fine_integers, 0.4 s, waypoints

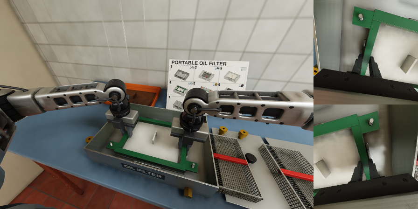R 379 5 35, 0 0 -100, 7 -100 0, 18. L 362 247 36, 1 0 -100, 7 -100 0, 20. Base. Head 19 36. Camera 123 28 402, 77 26 -58, 32 -95 0
37942,502,3483,-31385,-1060,-18,1776,36219,24655,3555,31383,1076,112,2004,0,0,0,3306,6204

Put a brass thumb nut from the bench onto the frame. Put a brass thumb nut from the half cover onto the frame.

37852,468,3787,-31385,-1061,-14,4576,36182,24636,3852,31420,1187,29,4577,-2,-1,-2,3303,6204
